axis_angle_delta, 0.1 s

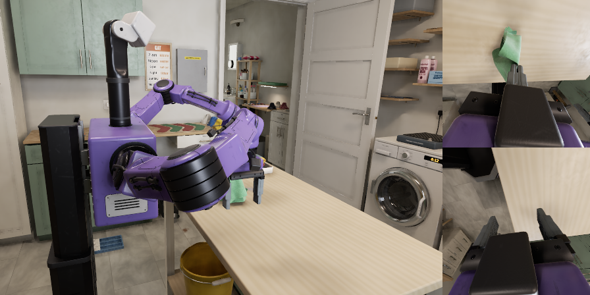R 341 -264 1012, 0 0 -100, 100 4 0, 85. L 463 74 1000, 1 -25 -97, 3 -97 25, 1. Base. Camera -8 -959 1357, 37 90 -24, 93 -37 2

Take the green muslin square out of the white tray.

right position: 0.0 0.0 0.0
left position: 0.4 -2.7 -1.9; rotation: -1.00 -0.08 0.00 4.0; gripper: 0.0
base: 0.0 0.0 0.0
